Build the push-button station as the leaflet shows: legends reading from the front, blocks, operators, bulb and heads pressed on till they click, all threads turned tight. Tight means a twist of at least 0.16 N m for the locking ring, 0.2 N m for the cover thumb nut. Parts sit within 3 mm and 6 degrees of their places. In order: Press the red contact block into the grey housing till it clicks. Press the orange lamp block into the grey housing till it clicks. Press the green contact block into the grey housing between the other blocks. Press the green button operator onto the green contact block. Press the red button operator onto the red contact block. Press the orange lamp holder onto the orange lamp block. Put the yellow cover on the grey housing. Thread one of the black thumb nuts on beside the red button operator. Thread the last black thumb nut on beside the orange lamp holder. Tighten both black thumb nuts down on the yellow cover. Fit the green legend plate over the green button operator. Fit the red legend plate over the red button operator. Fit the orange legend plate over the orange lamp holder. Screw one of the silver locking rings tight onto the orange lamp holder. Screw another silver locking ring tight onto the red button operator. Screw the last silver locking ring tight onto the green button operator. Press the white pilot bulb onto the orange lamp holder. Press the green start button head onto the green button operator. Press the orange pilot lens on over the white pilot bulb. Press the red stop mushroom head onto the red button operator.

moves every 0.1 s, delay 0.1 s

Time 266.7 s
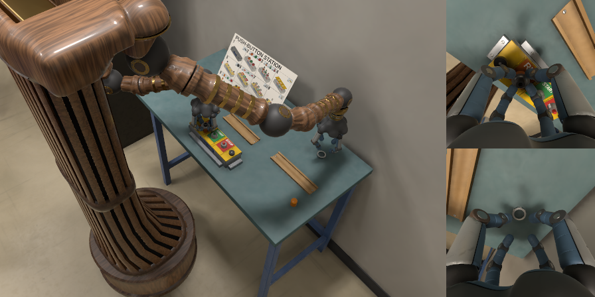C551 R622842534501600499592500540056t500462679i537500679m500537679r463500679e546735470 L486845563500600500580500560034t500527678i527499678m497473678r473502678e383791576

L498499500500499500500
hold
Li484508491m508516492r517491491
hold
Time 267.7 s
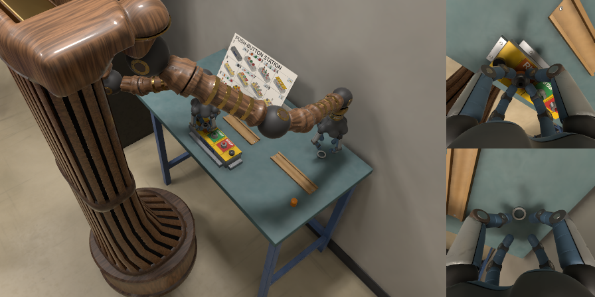C551 R622842534501600499592500540056t500462679i537500679m500537679r463500679e544738471 L486845563500600500582500558034t500527678i527500678m498473678r473502678e383791576

Re490516511
Re491515512
Re491514512
Re492513513 Lr517490491
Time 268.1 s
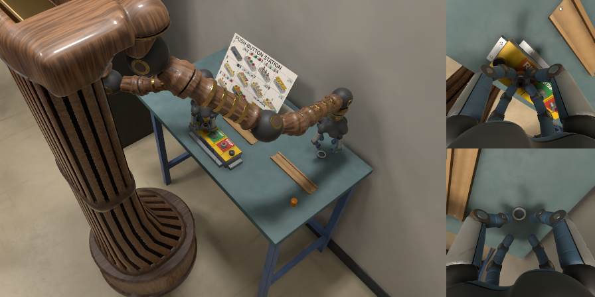C551 R621842534500600500592500540056t500462679i537500679m500537679r463500679e539746473 L486845563500600500582500558034t500527678i527500678m499473678r473502678e383791576

Re492512513
Re492511514
Re492510515
Re493509515
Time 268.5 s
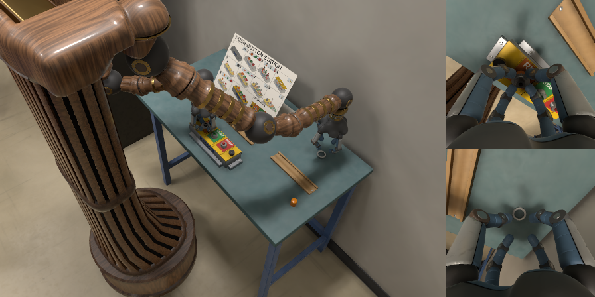C551 R622842534500600500592500540056t500462679i537500679m500537679r463500679e535752477 L486845563500600500582500558034t500527678i527500678m499473678r473501678e383791576

Re493508515
Re494507515
Re494506516
Re494506516
